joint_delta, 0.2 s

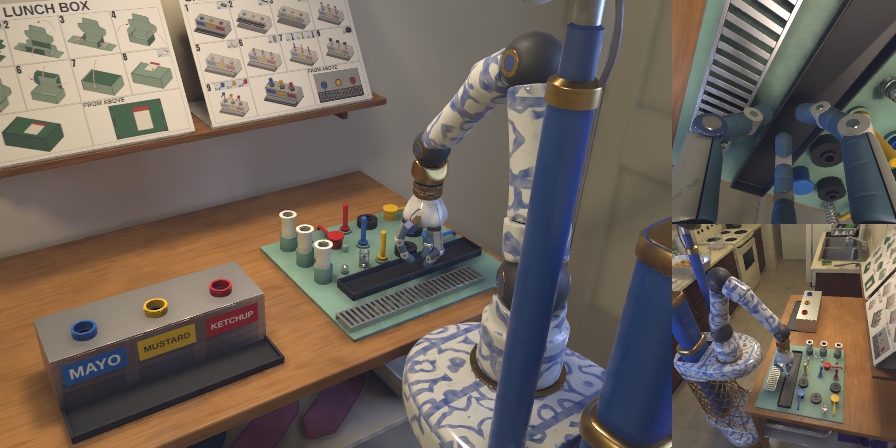R joints 32 15 22 125 -8 40 -4, 409 -76 58, 1 0 -100, 100 -1 1, 27, tips 0 -21 147, 19 10 147, -19 10 147. Torso joints 516. Base. Camera -503 747 790, 73 -49 -47, -54 -84 2

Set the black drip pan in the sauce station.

R499506498499497497502501t500500500i500500500m500500500
